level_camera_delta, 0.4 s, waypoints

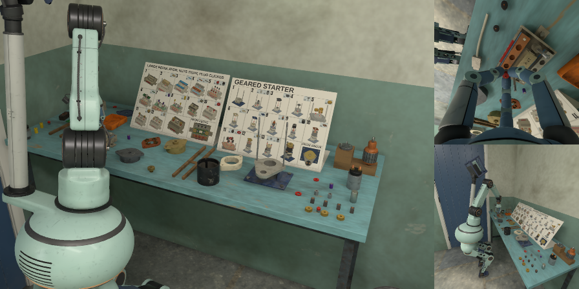R -485 692 1559, 1 100 -1, 40 1 92, 8, tips 0 -13 146, 10 5 146, -10 5 146. Base. Camera 783, 1 44 90, 100 -1 0

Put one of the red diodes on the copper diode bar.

R461528523501500501492t500508496i492495495m509493494
